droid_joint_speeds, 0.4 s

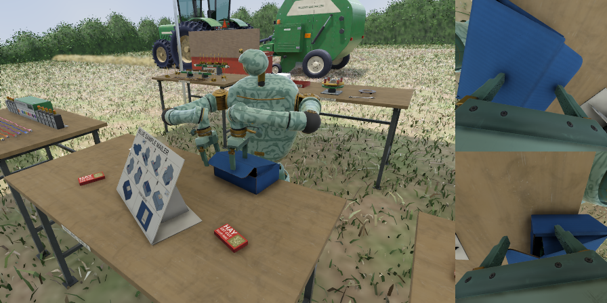R joints 96 42 -72 111 -125 108 132, 512 -129 90, 3 24 -97, -99 15 0, 92. L joints 108 11 -81 83 -132 124 111, 549 14 120, -1 0 -100, 99 -13 -1, 103. Torso joints 173. Base. Camera 1479 347 623, -84 -35 -42, -37 93 -4

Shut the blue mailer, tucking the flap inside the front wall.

[0.00, 0.00, 0.00, -0.01, 0.00, 0.00, 0.00, 0.18, -0.04, -0.03, -0.02, -0.09, -0.01, -0.05, -0.04, 0.04, -0.001, 0.000, 0.000, 0.000]
